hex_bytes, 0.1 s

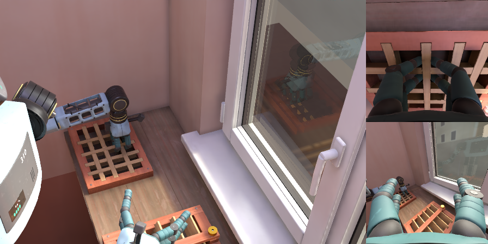R -47 857 656, 31 7 95, 94 13 -32, 112, tips 19 -66 131, 19 66 131, -19 66 131, -19 -66 131. L -205 1270 1260, -2 100 1, 35 2 -94, 9, tips 19 11 130, 19 -14 130, -19 -13 130, -19 12 130. Base. Camera 2076, 1 67 74, 100 -1 0

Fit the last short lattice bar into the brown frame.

7FF80580480080080000080080080080080080080080080080080080080C8067E8800800800FFF8008B38738006F38E68006E68E680090D8D9800800800
